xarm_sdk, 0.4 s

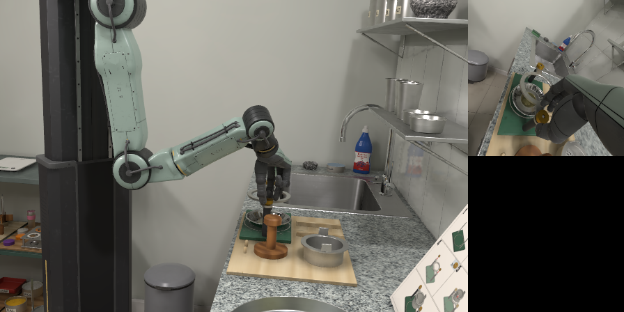R 267 368 1053, -1 2 -100, -34 94 2, 38, tips 19 28 148, 31 85 150, 8 85 150, -14 48 79. Base. Camera 1224 -585 1466, -74 63 -22, 64 77 5
arm.set_servo_cartesian([267.2, 368.4, 1053.0, 178.8, -0.4, -160.4])
arm.set_gripper_position(279)
arm.move_thumb(19.4, 27.8, 148.4)
arm.move_index(31.2, 84.7, 150.1)
arm.move_middle(7.7, 84.8, 149.8)
arm.move_ring(-13.7, 48.2, 79.3)
base.move(0.0, 0.0, 0.0)

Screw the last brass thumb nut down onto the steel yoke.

arm.set_servo_cartesian([267.6, 368.6, 1053.9, 178.6, 0.1, -134.8])
arm.set_gripper_position(276)
arm.move_thumb(19.6, 28.2, 148.5)
arm.move_middle(7.7, 84.7, 149.9)
arm.move_ring(-13.7, 48.0, 78.8)
